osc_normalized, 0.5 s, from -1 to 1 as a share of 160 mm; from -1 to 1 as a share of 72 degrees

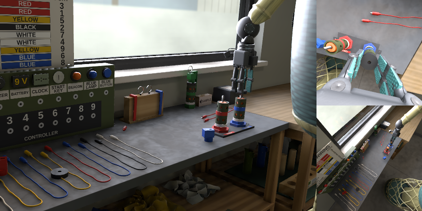R 511 -544 162, 0 0 -100, -21 -98 0, 42. Base. Camera 5 784 423, 54 -80 -24, -82 -57 5

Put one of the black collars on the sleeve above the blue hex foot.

[-0.001, 0.000, -0.135, 0.000, 0.000, 0.000, 0.42, 0.000, 0.000, 0.000]
